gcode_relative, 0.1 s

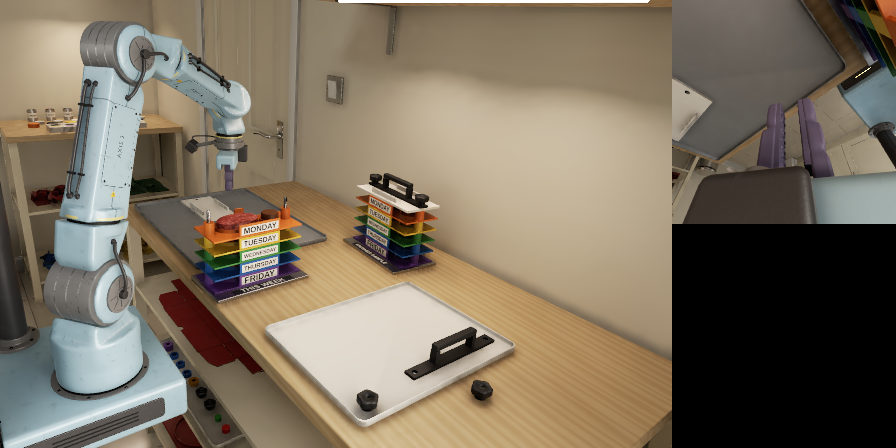R 429 220 183, -1 -1 -100, -52 -85 1, 12. Base. Camera -85 -870 546, 57 74 -36, 80 -59 6

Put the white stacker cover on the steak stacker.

G91 G1 X2.5 Y20.8 Z-8.2 A0.1 B-0.1 C-3.6 S12.0
